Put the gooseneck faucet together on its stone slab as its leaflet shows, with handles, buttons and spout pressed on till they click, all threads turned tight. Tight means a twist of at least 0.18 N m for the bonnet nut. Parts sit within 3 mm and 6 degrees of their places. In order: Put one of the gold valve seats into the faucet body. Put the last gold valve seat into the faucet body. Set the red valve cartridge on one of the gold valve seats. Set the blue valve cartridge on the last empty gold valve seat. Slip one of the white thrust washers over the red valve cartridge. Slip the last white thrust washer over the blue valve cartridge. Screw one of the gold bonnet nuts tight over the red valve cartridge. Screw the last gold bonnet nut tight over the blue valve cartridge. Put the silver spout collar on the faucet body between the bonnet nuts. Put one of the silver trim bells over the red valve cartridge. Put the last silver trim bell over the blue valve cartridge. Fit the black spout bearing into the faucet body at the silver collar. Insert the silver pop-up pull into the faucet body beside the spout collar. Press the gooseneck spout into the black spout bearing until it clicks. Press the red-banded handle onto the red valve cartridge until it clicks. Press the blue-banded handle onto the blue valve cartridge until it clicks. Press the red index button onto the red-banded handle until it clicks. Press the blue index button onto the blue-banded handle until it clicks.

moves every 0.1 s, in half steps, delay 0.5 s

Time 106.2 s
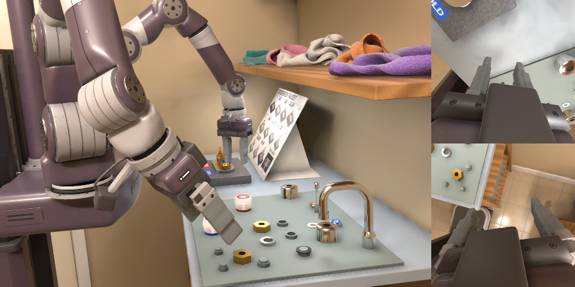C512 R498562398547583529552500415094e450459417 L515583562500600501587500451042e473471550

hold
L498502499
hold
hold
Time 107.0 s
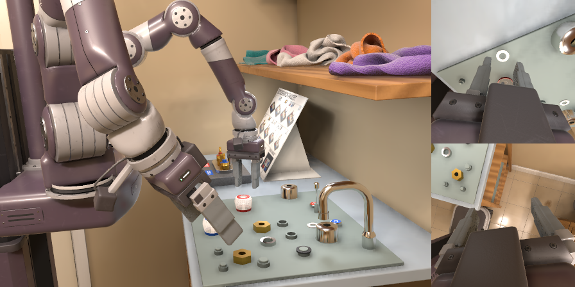C512 R498562397547583529552500415094e450459417 L520594540500600500589500454042e482478538

L497526501
L497516501
hold
L497502501
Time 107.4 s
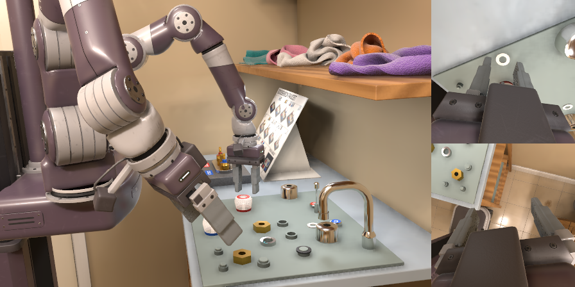C512 R498562397547583529552500415094e449460418 L520599540500600500589500454042e483481538

hold
L497502501500500500473
hold
hold
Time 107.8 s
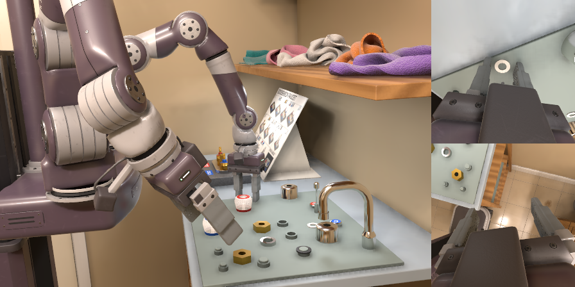C512 R498562397547583529552500415094e450460418 L520604540501600500589499454042e487485538

hold
hold
hold
L499498502
L499476502
